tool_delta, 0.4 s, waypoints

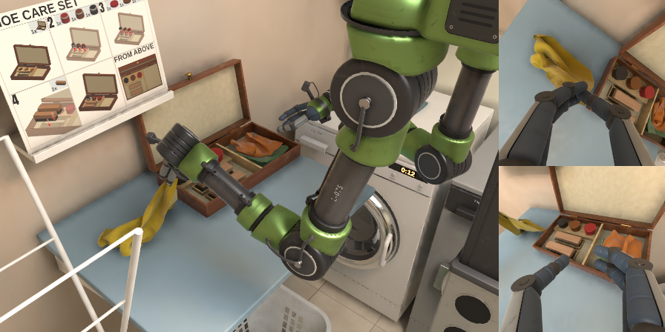R 98 732 1221, -82 55 16, 25 8 97, 36, tips 0 -27 145, 12 26 146, -12 26 147. L -210 737 984, -36 87 33, 32 -22 92, 0, tips 0 1 144, 12 0 145, -12 -8 147. Base. Camera 1815, 0 59 81, 100 1 0

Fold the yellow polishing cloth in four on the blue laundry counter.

R487456484516521492501t500499500i500500500m500501500 L488502442488515530500t500474482i500519488m500525487 B500500500
